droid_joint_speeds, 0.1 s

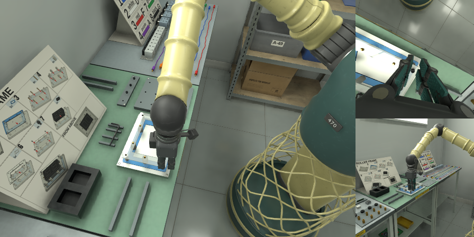R joints 123 27 46 106 115 59 82, 717 -90 928, -1 0 -100, 38 93 0, 18. Torso joints 605. Base. Camera 843 234 1568, -26 -57 -77, -94 34 6

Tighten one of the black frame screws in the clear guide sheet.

[-0.14, 0.13, 0.21, 0.03, -0.20, 0.21, -1.82, 0.84, 0.000, 0.000, 0.000, 0.00]
